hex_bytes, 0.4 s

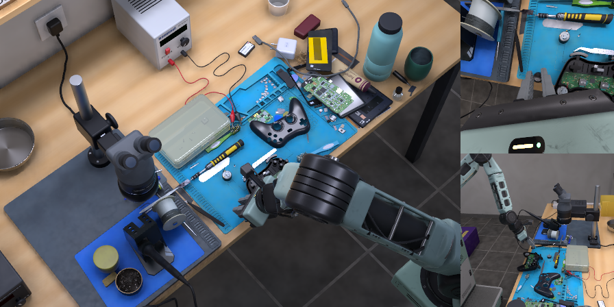R 21 1661 760, -47 84 26, 49 0 87, 16. Camera 1716, 0 88 48, 100 0 0

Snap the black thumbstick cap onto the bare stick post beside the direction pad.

7F6A6768A752803913FFF
